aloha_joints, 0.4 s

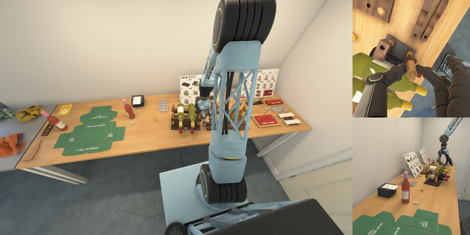R joints 10 29 -6 121 2 34 147, 571 -152 180, -7 -1 -100, -96 -26 7, 17, tips 0 -22 175, 30 95 176, 0 19 178, -30 94 176. Torso joints 577. Base. Camera 14 186 922, 61 -14 -78, -23 -97 0
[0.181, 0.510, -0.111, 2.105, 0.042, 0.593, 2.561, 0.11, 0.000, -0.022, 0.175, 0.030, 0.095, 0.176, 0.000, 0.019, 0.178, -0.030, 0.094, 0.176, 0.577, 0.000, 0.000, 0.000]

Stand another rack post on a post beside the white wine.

[0.180, 0.511, -0.111, 2.106, 0.044, 0.590, 2.560, 0.13, 0.000, -0.022, 0.175, 0.030, 0.095, 0.176, 0.000, 0.020, 0.178, -0.030, 0.094, 0.176, 0.577, 0.000, 0.000, 0.000]
